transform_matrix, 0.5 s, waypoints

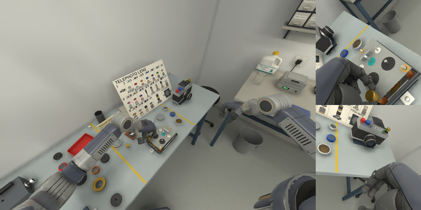R 483 -399 191, 0 0 -100, 99 17 0, 21, tips 14 29 124, 23 64 125, 7 65 125, -10 40 66, -21 39 60. L 492 -5 73, 0 0 -100, -49 87 0, 6, tips 10 -31 125, 22 -59 125, 7 -44 71, -10 -41 65, -22 -40 57. Base. Camera 114 -11 701, 70 -8 -71, -11 -99 0
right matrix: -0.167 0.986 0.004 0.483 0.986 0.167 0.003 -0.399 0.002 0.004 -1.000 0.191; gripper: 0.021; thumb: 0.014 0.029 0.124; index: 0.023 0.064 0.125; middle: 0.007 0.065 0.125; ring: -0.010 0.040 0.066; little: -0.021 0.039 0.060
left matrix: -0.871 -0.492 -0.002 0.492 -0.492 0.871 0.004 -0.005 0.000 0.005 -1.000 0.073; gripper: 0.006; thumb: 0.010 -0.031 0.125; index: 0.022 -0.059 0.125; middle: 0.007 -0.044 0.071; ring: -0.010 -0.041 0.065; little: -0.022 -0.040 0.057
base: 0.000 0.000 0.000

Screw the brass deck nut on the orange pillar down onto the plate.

right matrix: -0.167 0.986 0.004 0.484 0.986 0.167 0.003 -0.399 0.002 0.004 -1.000 0.191; thumb: 0.015 0.029 0.124; index: 0.023 0.065 0.126; ring: -0.010 0.040 0.065; little: -0.021 0.040 0.059
left matrix: -0.871 -0.492 -0.001 0.493 -0.492 0.871 0.004 -0.005 -0.001 0.004 -1.000 0.073; gripper: 0.002; thumb: 0.000 -0.034 0.124; index: 0.031 -0.058 0.125; middle: 0.007 -0.045 0.070
